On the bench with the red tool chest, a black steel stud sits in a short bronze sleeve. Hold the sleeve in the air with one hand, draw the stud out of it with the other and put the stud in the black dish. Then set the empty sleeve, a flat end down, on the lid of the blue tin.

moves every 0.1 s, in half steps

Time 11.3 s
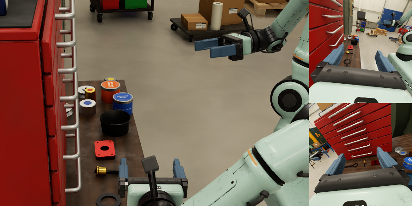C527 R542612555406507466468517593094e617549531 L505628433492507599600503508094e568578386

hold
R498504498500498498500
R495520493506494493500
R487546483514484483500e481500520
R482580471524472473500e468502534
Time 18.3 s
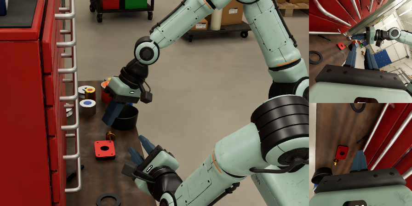C527 R476655520455589490437461433000e562558530 L498644476462499593563426525027e556584396

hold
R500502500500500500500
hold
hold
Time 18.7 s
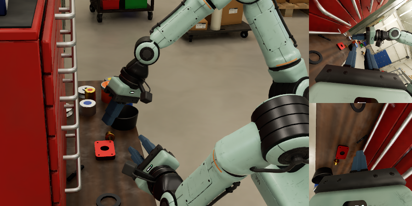C527 R476655520455589490437461433000e562558530 L498644476462499592562426525027e556584396

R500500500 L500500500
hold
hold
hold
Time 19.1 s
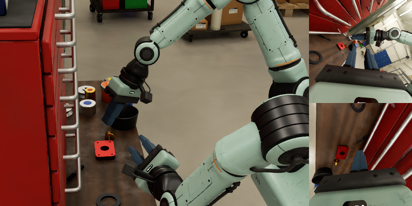C527 R476655520455589490437461433000e561558530 L498644476462499592562426525027e556584396

hold
R500502502496504499540
R498504502492508498540
R497510503485516495529
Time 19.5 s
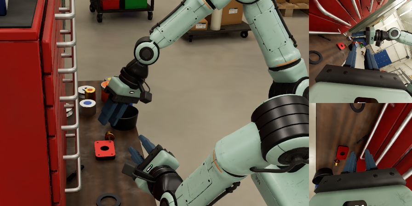C527 R475656520455589489435460435040e561558530 L498644476462499592562426525027e556584396

R495518505475522493500
R494526509466532488500
R492530510458540487500
R489532512452544485500
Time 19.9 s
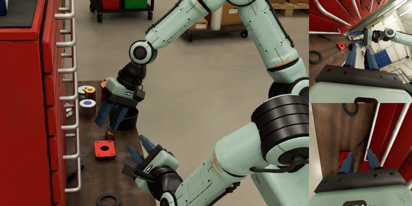C527 R474659521458589481423454455041e558561533 L498644476462499592562426525027e556584396

R489534512450546485500
R487534514448548485500
R487534512448548485500
R487534512448548485500
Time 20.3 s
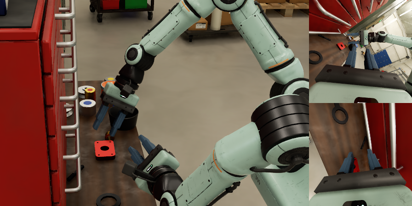C527 R473665523459585466412454493041e553566538 L498644476462499592562426525027e556584396

R487532514448550485500
R485534513448550487500
R483534513448550487500
R481538510448548485500
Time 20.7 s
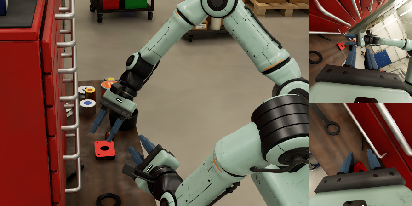C527 R470671525454576454412466532041e548573544 L498644476462499592562426525027e556584396

R480542508450548485500
R477548501452544485500
R476550497456542486500
R475550493463534490500
